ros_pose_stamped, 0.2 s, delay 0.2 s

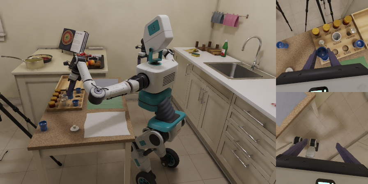R 362 -250 140, 0 0 -100, 0 -100 0, 128. L 420 523 129, 28 22 -93, 61 -79 0, 45. Base. Camera -699 1171 744, 56 -71 -44, -77 -63 4
right_pose: {position: {x: 0.3624, y: -0.2500, z: 0.1402}, orientation: {x: 1.000, y: 0.000, z: 0.000, w: 0.001}}
right_gripper: {position: 0.1280}
left_pose: {position: {x: 0.4196, y: 0.5235, z: 0.1289}, orientation: {x: -0.932, y: -0.315, z: -0.171, w: 0.059}}
left_gripper: {position: 0.0452}
base: {forward: 0.0000, left: 0.0000, turn_left: 0.000}

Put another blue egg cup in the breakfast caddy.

right_pose: {position: {x: 0.3622, y: -0.2501, z: 0.1399}, orientation: {x: 1.000, y: 0.000, z: 0.000, w: 0.000}}
left_pose: {position: {x: 0.4748, y: 0.4533, z: 0.1293}, orientation: {x: -0.948, y: -0.259, z: -0.181, w: 0.048}}
left_gripper: {position: 0.0426}
